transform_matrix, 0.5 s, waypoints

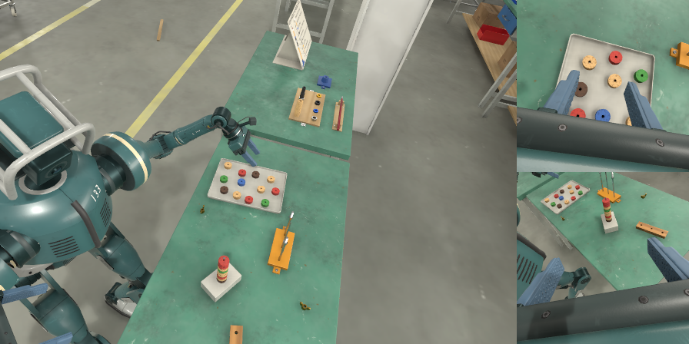R 303 -199 354, 29 81 -50, 95 -31 4, 110. L 303 609 137, 65 22 -73, 35 -94 2, 60. Base. Camera 683 -264 1045, -26 64 -72, 86 50 14
right matrix: 0.129 0.949 0.288 0.303 0.487 -0.314 0.815 -0.199 0.864 0.035 -0.503 0.354; gripper: 0.110
left matrix: 0.674 0.348 0.651 0.303 0.269 -0.937 0.223 0.609 0.688 0.025 -0.725 0.137; gripper: 0.060
base: 0.000 0.000 0.000

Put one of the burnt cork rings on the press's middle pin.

right matrix: 0.129 0.949 0.288 0.303 0.487 -0.314 0.815 -0.199 0.864 0.036 -0.503 0.354
left matrix: 0.665 0.412 0.623 0.307 0.299 -0.911 0.283 0.638 0.684 -0.002 -0.729 0.111
